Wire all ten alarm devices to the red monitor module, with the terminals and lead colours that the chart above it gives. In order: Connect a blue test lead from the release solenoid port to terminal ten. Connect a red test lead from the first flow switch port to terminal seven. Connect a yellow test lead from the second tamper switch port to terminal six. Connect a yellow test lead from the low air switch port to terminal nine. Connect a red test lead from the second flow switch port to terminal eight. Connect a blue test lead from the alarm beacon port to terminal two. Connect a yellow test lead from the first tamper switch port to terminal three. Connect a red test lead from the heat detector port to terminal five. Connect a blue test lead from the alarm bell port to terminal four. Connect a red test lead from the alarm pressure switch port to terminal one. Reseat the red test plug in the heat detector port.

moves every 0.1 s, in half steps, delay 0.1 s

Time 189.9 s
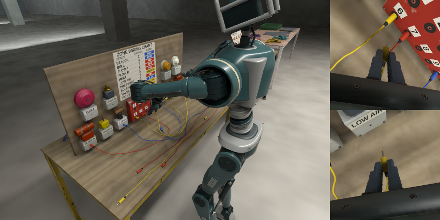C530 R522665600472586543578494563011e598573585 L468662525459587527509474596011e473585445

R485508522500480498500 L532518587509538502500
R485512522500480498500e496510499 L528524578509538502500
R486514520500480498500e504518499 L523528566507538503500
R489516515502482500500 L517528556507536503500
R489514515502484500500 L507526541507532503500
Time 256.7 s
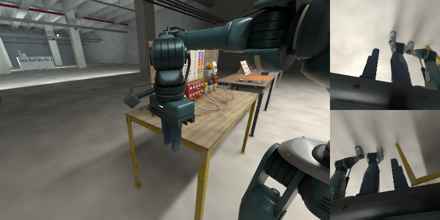C521 R501551323503600502442500581024e503485396 L588551202503600503441499581024e659484182

B504501501
B504499498
B508498494
B514496490
B519495486
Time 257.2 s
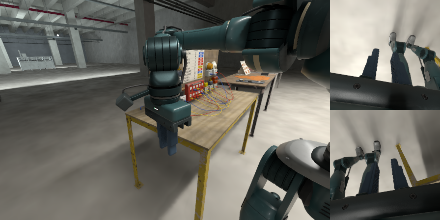C521 R498550322503600502442500581024e501485396 L585551200503600502441500581024e654484180

B524494482
B529493478
B534491475
B539489471
B542488468
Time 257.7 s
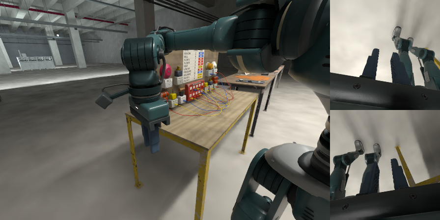C521 R486550325503600502448500586024e493485398 L563551196503600502448499585024e628484171

B546487464
B550486462
B555484459
B557483457
B561482453
